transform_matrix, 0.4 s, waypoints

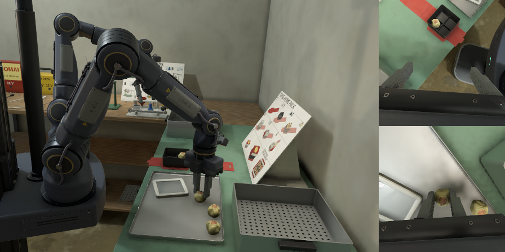R 436 -308 34, 0 0 -100, 49 -87 0, 28. L 410 175 214, 10 -46 -88, -98 -21 0, 110. Base. Camera 79 -1072 507, 35 89 -30, 93 -36 5
right matrix: 0.869 0.495 0.003 0.436 0.495 -0.869 0.003 -0.308 0.004 -0.001 -1.000 0.034; gripper: 0.028
left matrix: 0.182 -0.979 0.096 0.410 -0.863 -0.206 -0.461 0.175 0.471 0.001 -0.882 0.214; gripper: 0.110
base: 0.000 0.000 0.000

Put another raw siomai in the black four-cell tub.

right matrix: 0.874 0.486 0.001 0.440 0.486 -0.874 0.005 -0.299 0.003 -0.004 -1.000 0.074; gripper: 0.026
left matrix: 0.189 -0.977 0.103 0.409 -0.864 -0.215 -0.456 0.175 0.468 -0.003 -0.884 0.214
